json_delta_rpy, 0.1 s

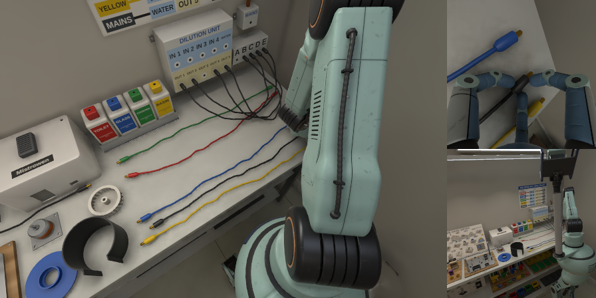R 295 -381 9, 8 -61 -79, -82 -50 30, 26, tips 0 -20 132, 19 11 133, -18 12 132. Base. Head -32 58. Camera 28 174 695, 45 -28 -85, -53 -85 0

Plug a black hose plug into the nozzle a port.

{"arm": {"grip": 0.16, "thumb": {"thumb_x": 0.0, "thumb_y": 6.1, "thumb_z": -1.1}, "index": {"index_x": -5.0, "index_y": -3.2, "index_z": -0.3}, "middle": {"middle_x": 4.3, "middle_y": -2.6, "middle_z": 0.1}}}
